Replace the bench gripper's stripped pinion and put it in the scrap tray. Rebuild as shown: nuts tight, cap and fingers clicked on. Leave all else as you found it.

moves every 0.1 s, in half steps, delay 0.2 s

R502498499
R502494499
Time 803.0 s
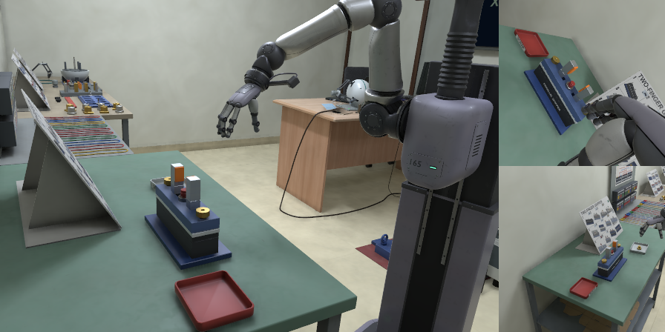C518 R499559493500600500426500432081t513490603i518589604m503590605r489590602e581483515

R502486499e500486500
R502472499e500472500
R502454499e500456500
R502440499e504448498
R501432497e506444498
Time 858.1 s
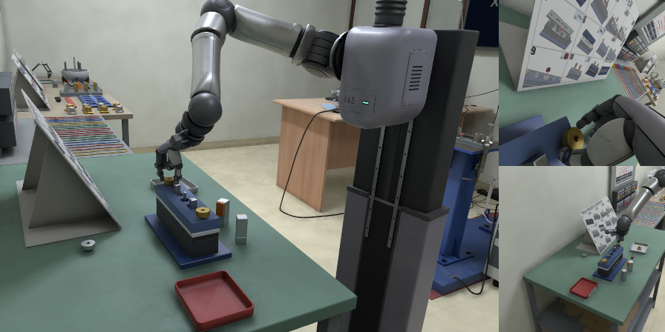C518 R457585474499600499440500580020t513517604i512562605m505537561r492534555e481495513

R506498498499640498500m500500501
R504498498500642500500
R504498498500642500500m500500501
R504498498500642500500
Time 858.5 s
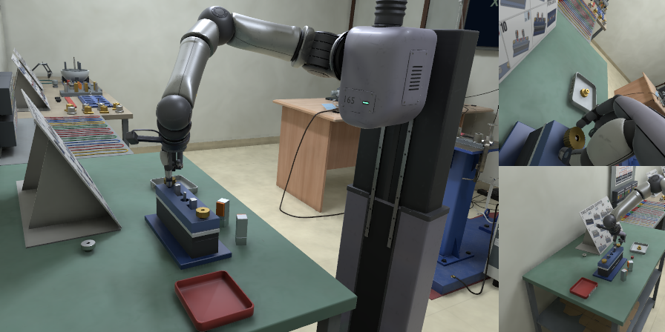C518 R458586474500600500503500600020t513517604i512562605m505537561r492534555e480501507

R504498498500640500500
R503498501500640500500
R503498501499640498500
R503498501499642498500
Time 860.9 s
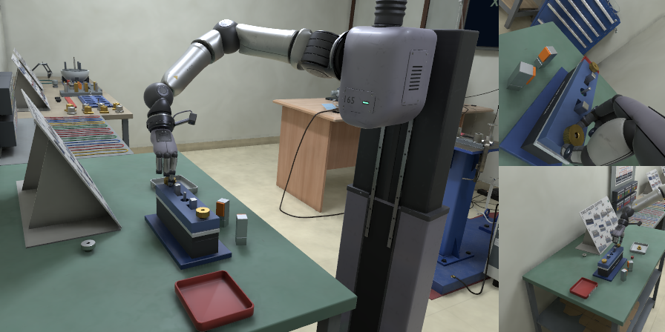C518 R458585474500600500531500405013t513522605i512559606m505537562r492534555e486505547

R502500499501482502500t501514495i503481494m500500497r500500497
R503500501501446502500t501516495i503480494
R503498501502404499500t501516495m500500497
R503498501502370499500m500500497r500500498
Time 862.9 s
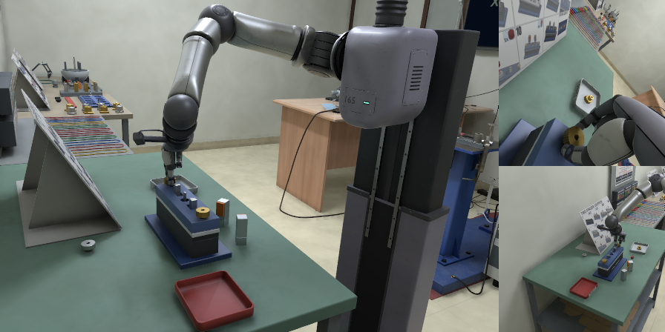C518 R458585474500600500452500588013t512521604i513554605m505538552r492536547e481496511

R502498499500346500500
R502500499500346500500t503519495i503485495
R504500498500346500500
R504500498500346500500e530496616
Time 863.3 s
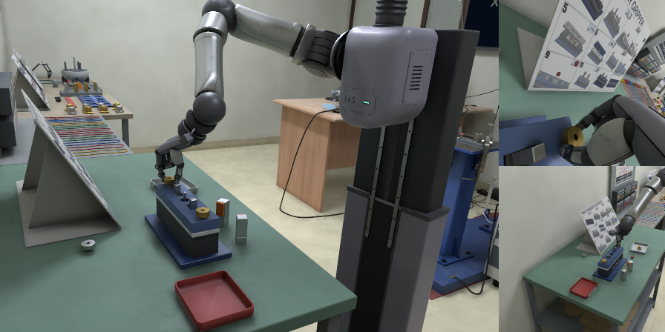C518 R457585474500600500403500524013t513521605i513554605m505538552r492536547e482492525

R504500498500354500500
R504500498498392501500
R504500498498438501500
R504500498t500518494i502483494
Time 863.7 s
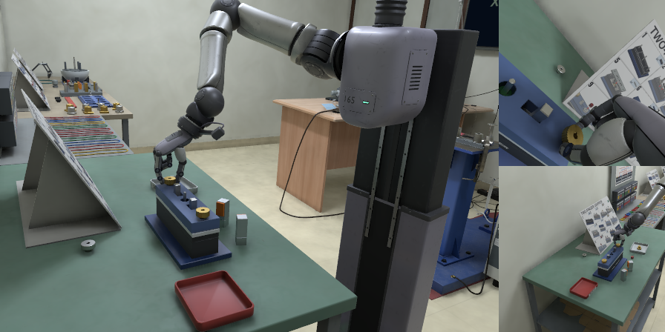C518 R457585474500600501414500449012t515522605i514555606m505538552r492536547e486490540

hold
hold
hold
R502498499500502500500t500513497i501486496
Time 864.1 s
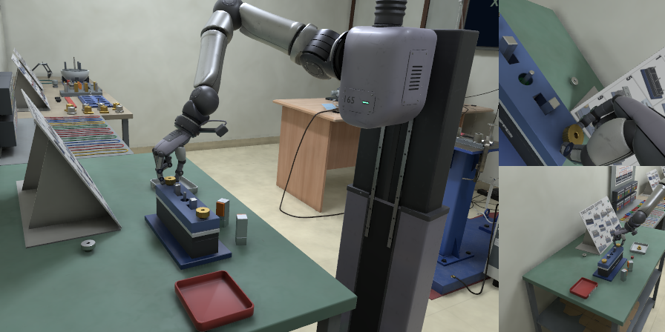C518 R458585474500600500420500440012t514523604i513556606m505538552r492536547e487490542

R502498499500504500500t500504499i500495499
R502498499500510500500t500499500i500501500
R502500499500522500500t500498500i501502500
R502500499500558500500t501497500i501503500
R502500499500596500500t501496500i501504500
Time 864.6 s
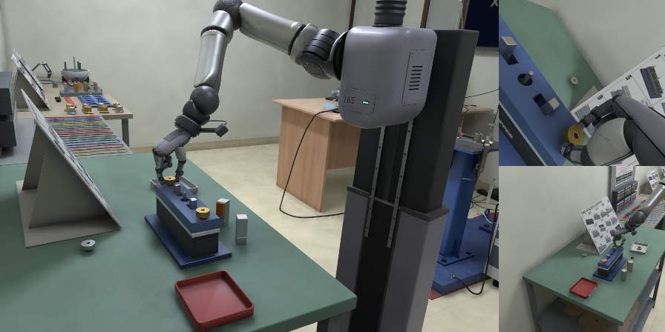C518 R458585474500600500417500444015t514521604i513558606m505538552r492536547e487490541

R501498497500626500500t500496500i500504500m500499504r500499504
R501498497500640500500t498498500m500498506e472512403
R504498498500644500500i499501499m500499507r500499505
R504498498500646500500m500500505r500499504
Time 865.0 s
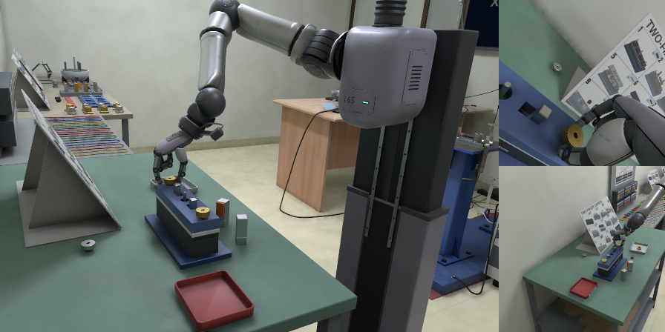C518 R457585474500600500401500488020t514517604i514562606m505537555r492535549e483491531

R506498499501646502500m500500504r500499504
R506498498503646501500
R506498498502646499500
R506498498502646499500i500499500r500500501
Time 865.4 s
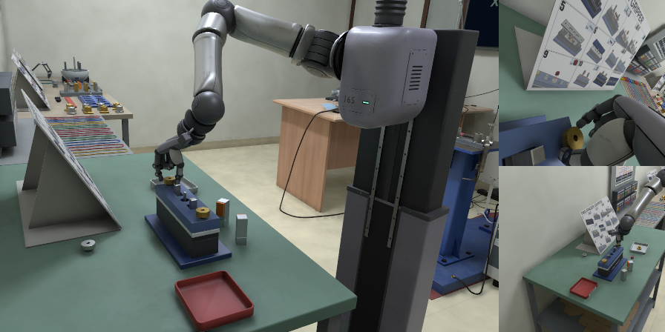C518 R457585474500600499429500570020t513517604i513562605m505536562r492534555e481495516

R506498498500646500500
R506498498500646500500
R504498498500646500500
R504500498499646498500
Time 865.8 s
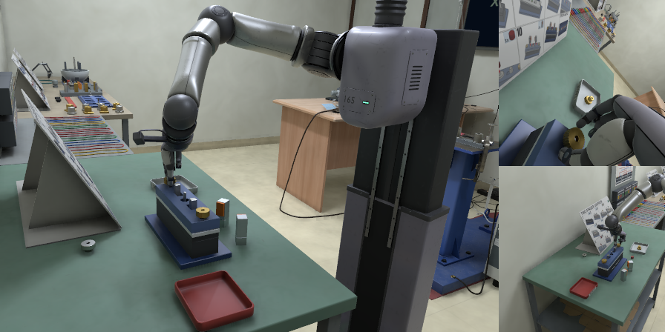C518 R457585474499600500490500600019t513517604i513562605m505536562r492534555e480501508

R504500498499646498500
R502498499499646498500
R503498501500646500500
R503496501500646500500
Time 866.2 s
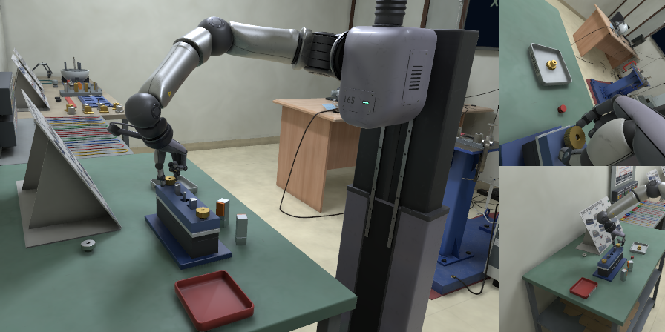C518 R458586473500600500564500577019t513517604i513561605m505536562r492534556e479507508

R503498501500646500500
R502496499500646500500
R502496499500646500500
R502496499499648498500
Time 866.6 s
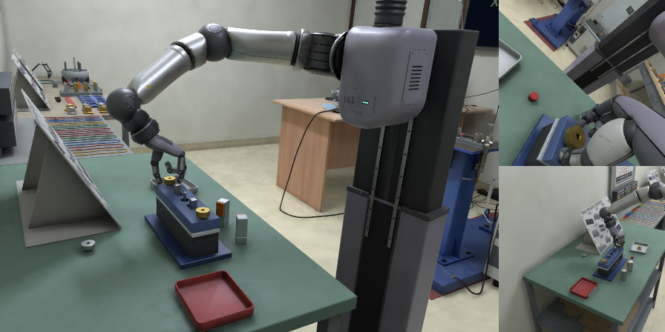C518 R458586474499600500600501508019t513517604i513561605m505536562r492534556e479509519

R503498501497648499500
R503498501497648499500
R504498500498646501500
R504498498498640501500
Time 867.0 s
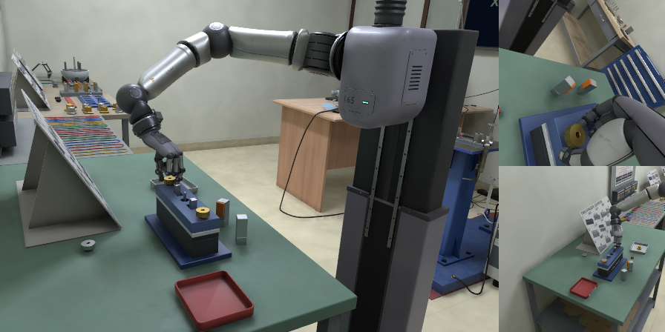C518 R457586474499600501575501434019t513517604i513561605m505536562r492534556e482507538

R505496496497602499500
R504496494495560498500
hold
hold
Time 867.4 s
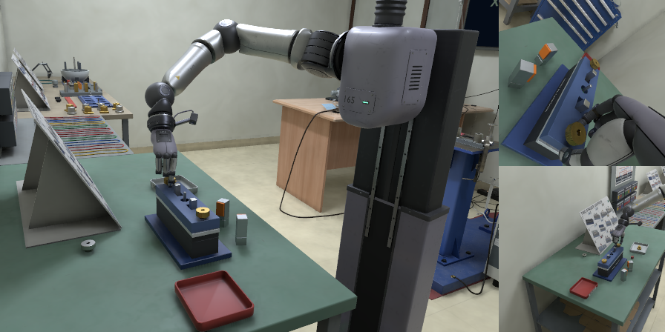C518 R458585474500600501514501401020t513517604i513562605m505536562r492534556e487504549

R502498499
hold
Rt500504500i500497500
R502498499501496502500t500505500i500496500
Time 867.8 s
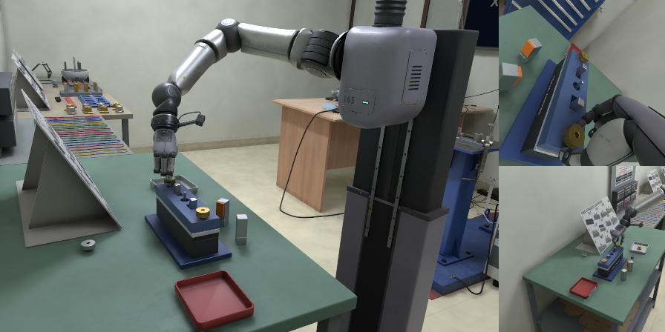C518 R458585474500600500510500401019t513517604i513562605m505536562r492534556e487504550

hold
R502498499500494500500t500504500i500496500
R502498499500492500500t500504500i500501500
R502498499500492500500t500502500
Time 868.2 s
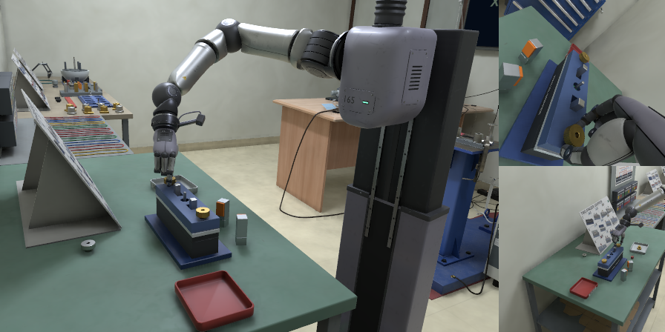C518 R458585474500600500511500401014t513521604i513559605m505536562r492534556e487504550

R502498499500492500500t500505499i501494499r500500499
R502498499500490500500t501511497i502487497m500500498r500500498
R502498499500482500500t501516495i502483495m500500497r500500497
R502498499501448502500
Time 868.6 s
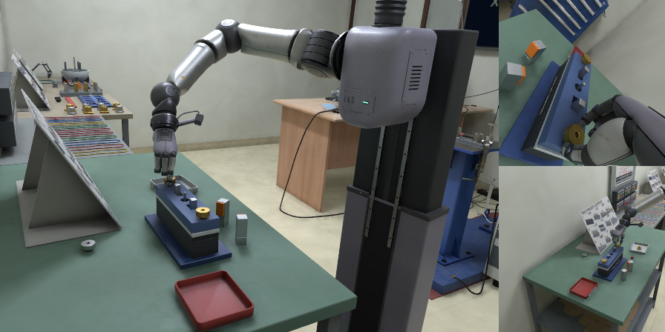C518 R458585474500600500516500401012t513523605i513559605m505536562r492534555e487505550

R502498499503408501500t501516495i502484496m500500497r500500498
R502498499500376500500m500500497r500500498
R502498499499360498500i502483495r500500498
R504498498499354498500m500500497r500500498
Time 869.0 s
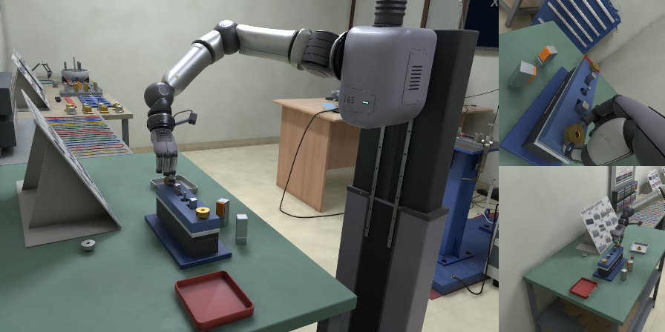C518 R458585474499600501552501415010t513525604i513558605m505536558r492534552e484506543

R504498498499354498500
R504498498500354500500t501514495m500500498r500500498
R504498498502354499500
R504498500502354499500t501515495m500501498r500501498
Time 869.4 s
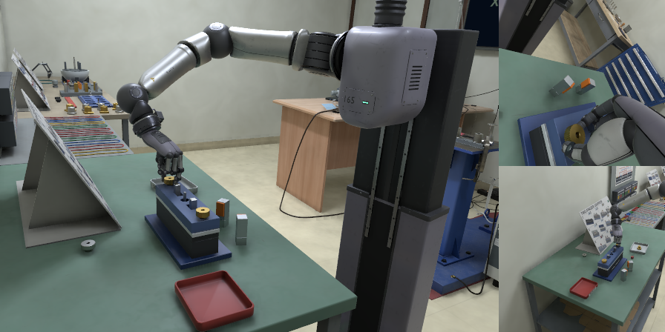C518 R457585474500600500597500476010t513525604i512558605m505536555r492534550e479508524

R504498500502354499500
R503498501502354499500
R503498501500354500500
R503498501500354500500t501516495i503485496m500501500r500501499
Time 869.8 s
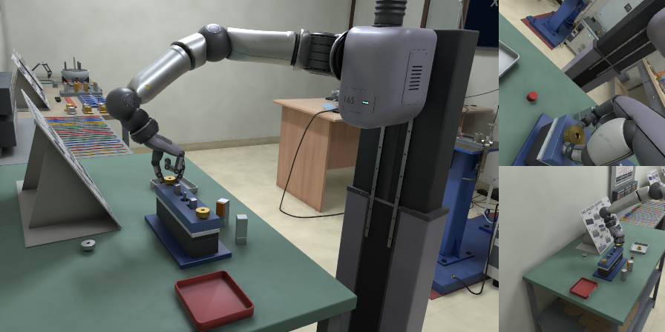C518 R458585473500600500590500544011t513524604i512557605m505537553r492535548e479508511

R503498501501354502500
R501498502501352502500
R501498502501352502500
R501498502500354500500
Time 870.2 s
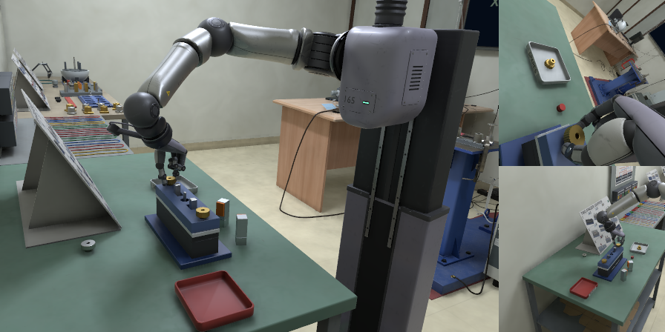C518 R458585473500600500522500598012t512523604i513556605m505538553r492536547e480503507

R501498502500354500500e504462546
R501498502500354500500
R501500502500354500500
R502498499500354500500
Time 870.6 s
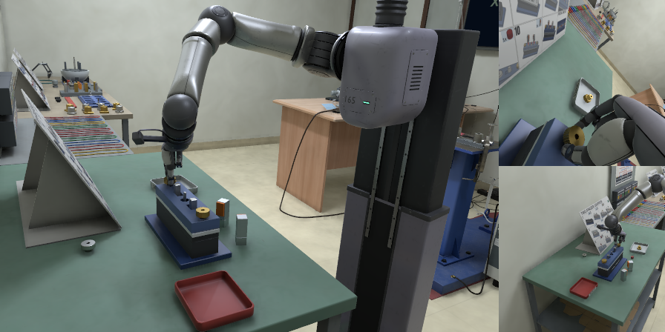C518 R458585474500600500454500589012t512522604i514555605m505538553r492536547e480497513

R502500499500354500500
R502500499500354500500t502518495i501488496e518486610
R502500499500354500500
R503500501500354500500
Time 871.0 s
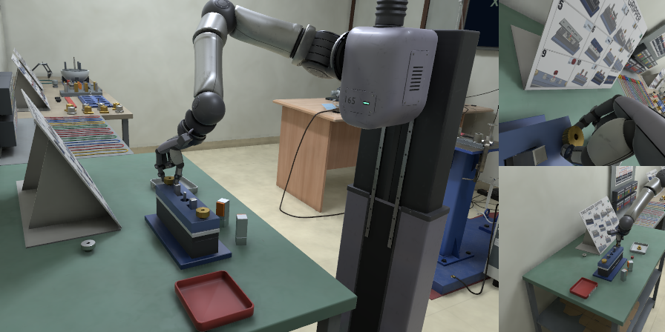C518 R458585474500600501402500521013t513521604i514555605m505538553r492536547e482492526

R504500500498360501500
R504498500497396499500e525496563
Rt500519494
hold
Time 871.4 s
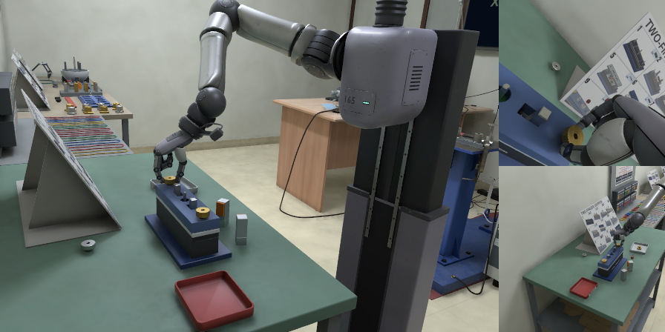C518 R458585474499600501411500455012t515522604i513555605m505538553r492536547e486491541

hold
Rt499517495i503485496
hold
R502500499500500500500t499512497i502488497
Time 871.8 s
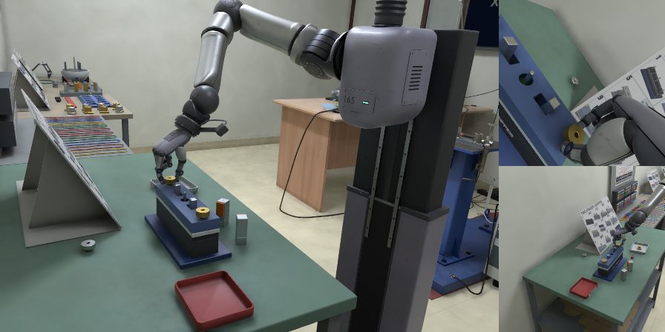C518 R458585474500600500420500440011t515524604i513557605m505538553r492536547e487491543

R501500497500502500500t500504499i499496499
R501500497500504500500t501499500i499501500
R502498499500510500500t501498500i499502500
R500498500500522500500t501497500i500503500
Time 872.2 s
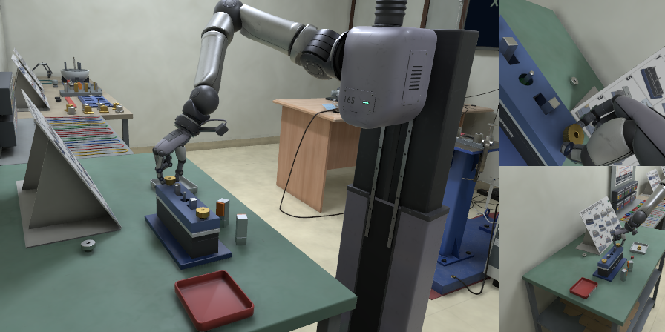C518 R458585474500600500419500441013t514522604i513558605m505538553r492536547e487491543

R502498499500558500500i500503500
R501500497500596500500t500498500
R501500497500626500500t499497500i500501500m500499504r500499503
R501498497500642500500m500500505r500498505e470510400
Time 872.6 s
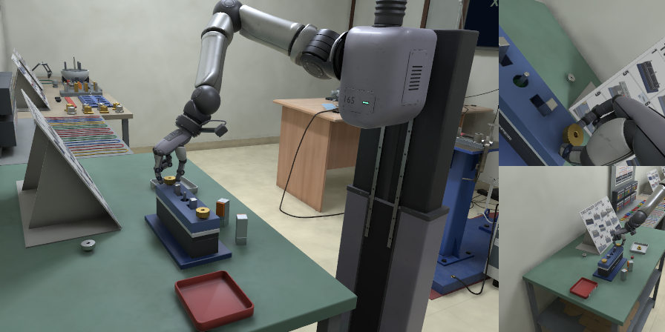C518 R458585474500600500407500462018t515520604i513561605m505538553r492536547e486492540

R504498498501646502500t498498500m500500505r500498506
R504498498501648502500m500500505r500499505
R506498499503648501500m500499504
R506498498502648499500
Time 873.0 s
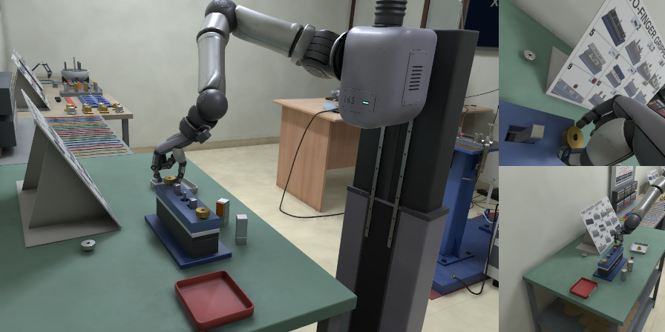C518 R457585474500600499404501528020t513517604i513561605m505538558r492534552e481493524

R506498498500648500500
R506498498500648500500
R506500498500648500500
R506498498500648500500m500500501r500500501
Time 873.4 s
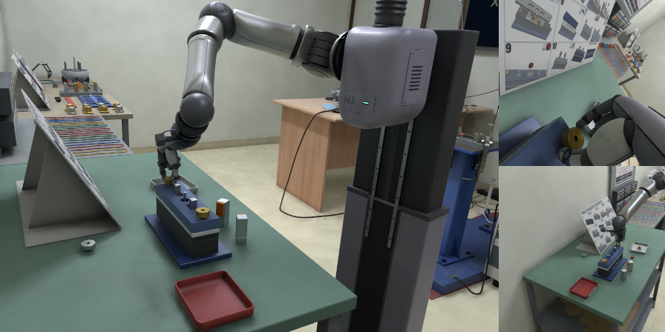C518 R457585474500600500454500589020t513517604i513561605m505537561r492534554e480498511

R504498498499648498500
R504498498499648498500
R502498499499648498500
R503498501500648500500
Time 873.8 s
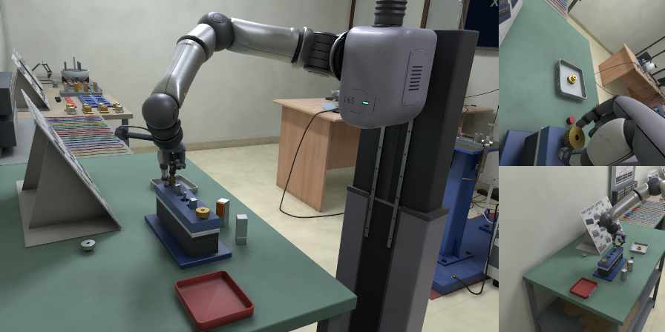C518 R458585474499600500532501595020t513517604i513561605m505537562r492534555e480505508

R502498499500648500500
R502498499500646500500
R502498499499648498500
R503498501499648498500
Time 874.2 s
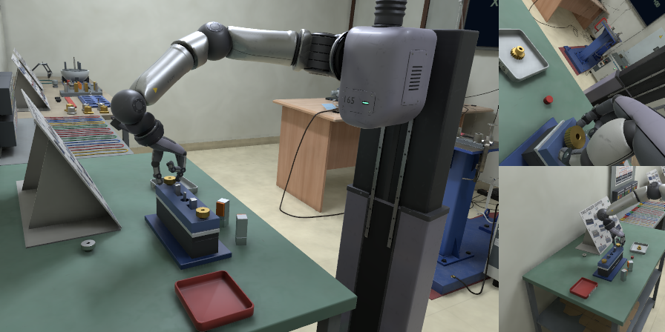C518 R458585474499600500591501543020t513517604i513561605m505537562r492534555e479509514

R503496501499648498500
R503496501499648498500
R504496500499648498500
R504496498497642499500
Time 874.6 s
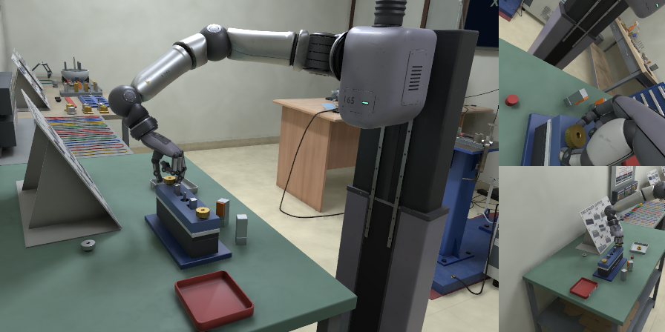C518 R457585474499600500594501465020t513517604i513561605m505537562r492534555e480508530

R506496498497604499500
R505496496497560499500
hold
hold
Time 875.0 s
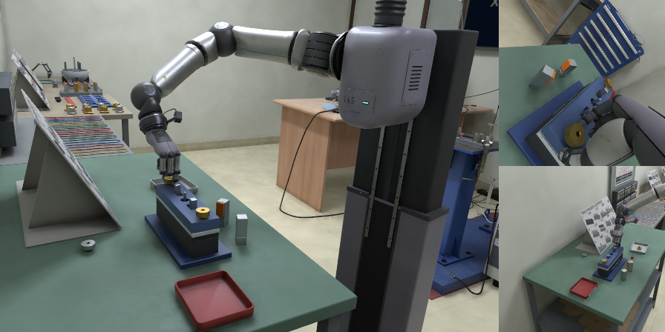C518 R458585474500600500549500413020t513517604i513561605m505537562r492534555e484507544

hold
hold
R503498501500498500500t500504500i500496500
R503498501501496502500t500505500i500495500
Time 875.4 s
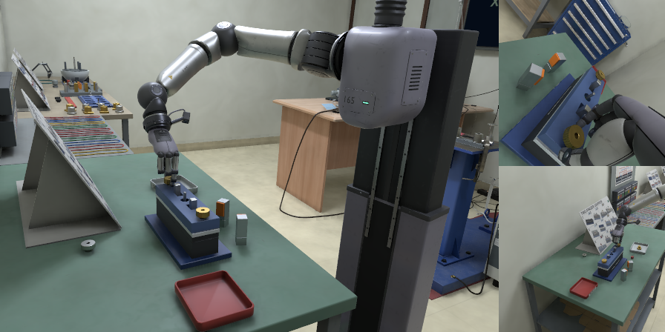C518 R458585474500600500543500410020t513517604i513561605m505537562r492534555e485506545

R502498499501494502500t500505500i500495500
R502498499500492500500t500504500i500499500
R500498500500492500500t500504500
R500500500500492500500t500503499i501495499
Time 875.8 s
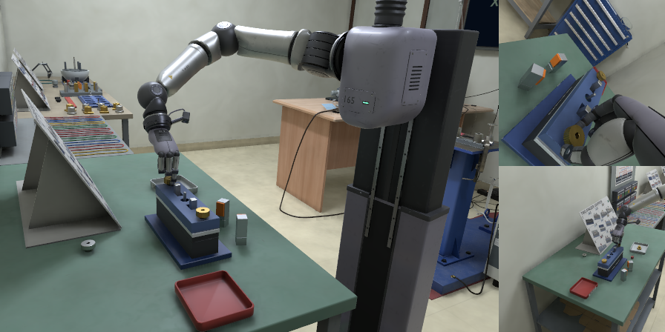C518 R458585474500600500546500411014t513522605i513559606m506537562r492534555e484506545

R502500499500490500500t500508498i501487497m500500498r500500498
R502500499500482500500t501514496i503481495m500500497
R502500499500446500500t501515495i503481494r500500497
R502498499501408502500t501516495m500500497
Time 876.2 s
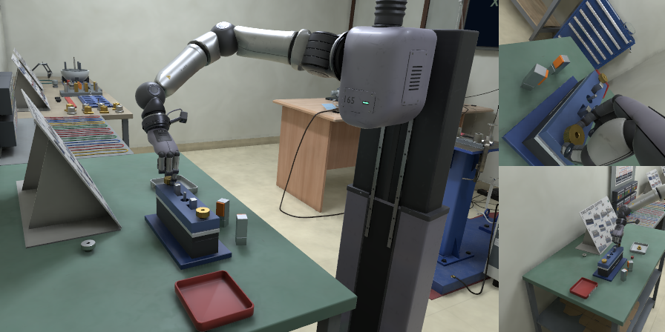C518 R458585474500600500551500414011t513523604i513557605m506537560r492534554e484507543

R502498499500374500500r500500498
R502498499500360500500m500500497r500500498
R503498501500354500500r500500498
R503498501500352500500
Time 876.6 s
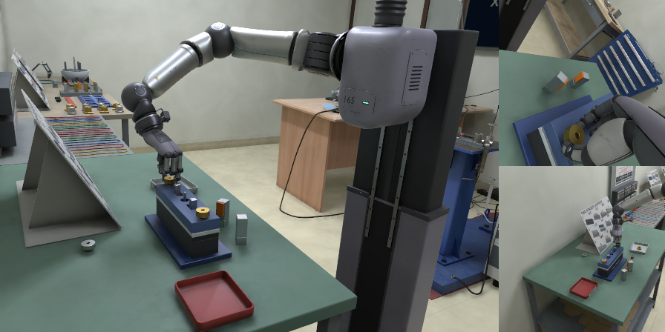C518 R458585474499600500589500454011t513524604i513557605m506537557r492534551e480508530

R503498501502352499500m500500498r500500498
R503498501502352499500
R503498501502352499500
R503498501503352501500m500501498r500501499
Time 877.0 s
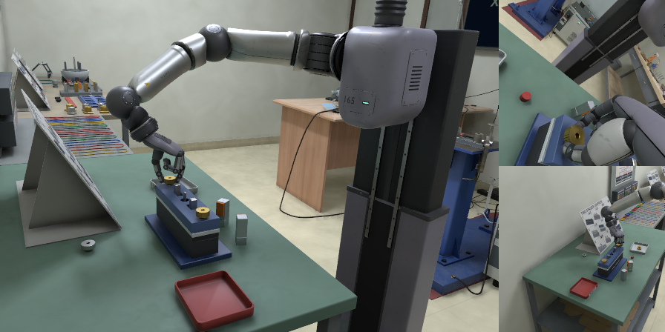C518 R458585473500600499595500532011t512523604i513556605m506537555r492534549e479509514

R503498501503352501500
R503498501501352502500
R501498502500352500500
R501498502500354500500t503517495i502484495r500501499
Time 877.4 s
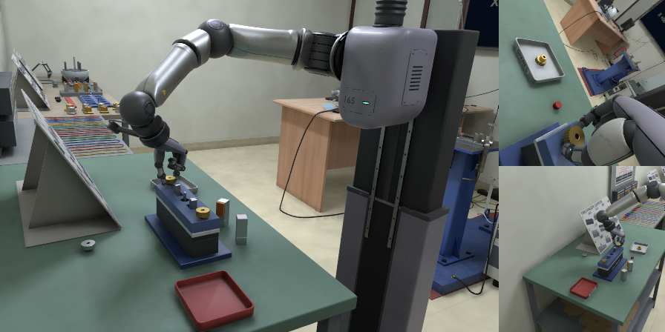C518 R458585473500600500543500590012t512523604i514556605m506538553r492535548e479505508

R501498502502354499500e503464532
R500500500500354500500
R500500500500352500500
R500500500500352500500
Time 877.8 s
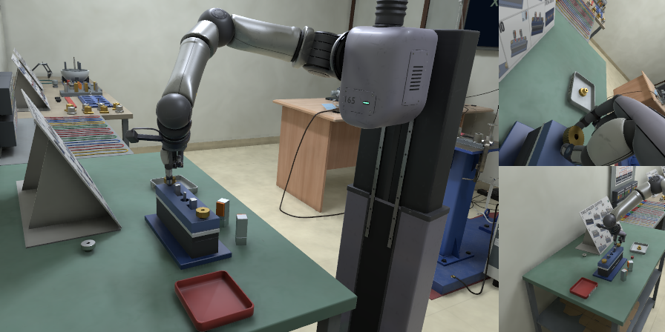C518 R458585474500600500456500590012t514522604i513555605m506538553r492536547e480499511

R502498499500352500500
R502500499500352500500
R502500499500352500500
R502500499498352501500e527496619
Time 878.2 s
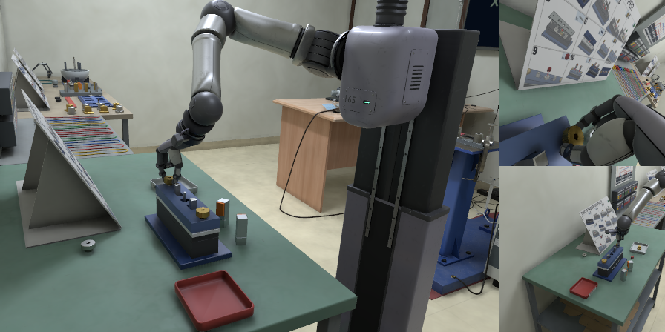C518 R458585474500600500405500531012t514521604i514555605m506538553r492536547e481494523

R504500498498352501500
R504500498498360501500
R504498500498396501500e526498567
hold
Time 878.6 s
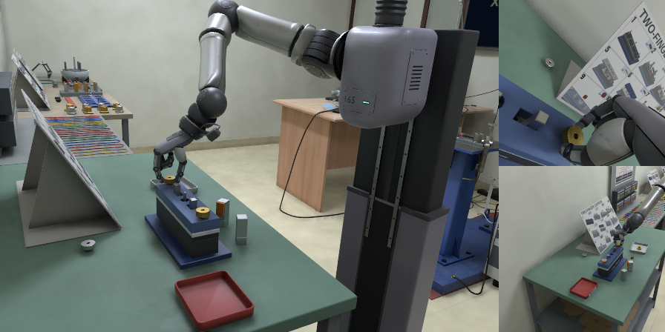C518 R458585474500600501411500455012t515522604i514555605m506538553r492536547e485492540

hold
hold
R502500499500498500500
hold
